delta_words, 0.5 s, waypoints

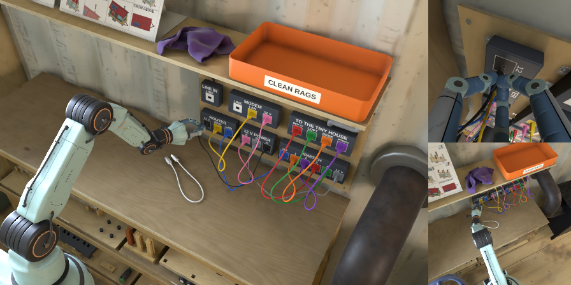R -57 1153 1266, 78 25 58, 34 -94 -4, 2, tips 0 -11 146, 3 2 143, -8 10 146. Base. Camera 1298, 0 70 72, 100 0 0

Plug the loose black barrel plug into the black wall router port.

R right 3 away 5 close 2t499512494i492496495m515487489 B500500500
